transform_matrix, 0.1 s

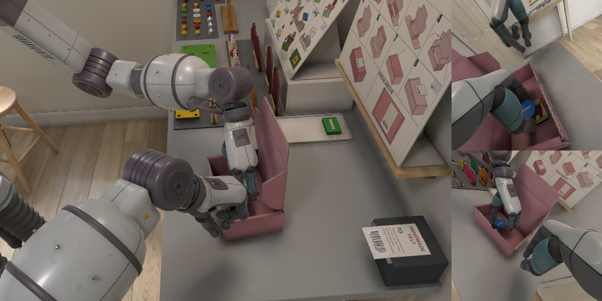R 563 -171 112, 0 0 -100, 89 46 0, 0, tips 21 45 154, 24 72 155, 8 54 93. L 614 8 33, 0 0 -100, -23 97 0, 48, tips 21 -22 153, 30 -91 155, 6 -91 154. Base. Camera 554 -675 775, 3 74 -67, 100 -7 -2
right matrix: -0.465 0.885 -0.003 0.563 0.885 0.465 0.002 -0.171 0.003 -0.002 -1.000 0.112; gripper: 0.000; thumb: 0.021 0.045 0.154; index: 0.024 0.072 0.155; middle: 0.008 0.054 0.093
left matrix: -0.974 -0.227 0.002 0.614 -0.227 0.974 0.004 0.008 -0.003 0.003 -1.000 0.033; gripper: 0.048; thumb: 0.021 -0.022 0.153; index: 0.030 -0.091 0.155; middle: 0.006 -0.091 0.154
base: 0.000 0.000 0.000

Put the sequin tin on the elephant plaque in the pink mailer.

right matrix: -0.465 0.885 -0.003 0.563 0.885 0.465 0.002 -0.171 0.003 -0.002 -1.000 0.111; gripper: 0.001; thumb: 0.021 0.044 0.154
left gripper: 0.062; thumb: 0.021 -0.015 0.153; index: 0.030 -0.100 0.155; middle: 0.006 -0.099 0.154
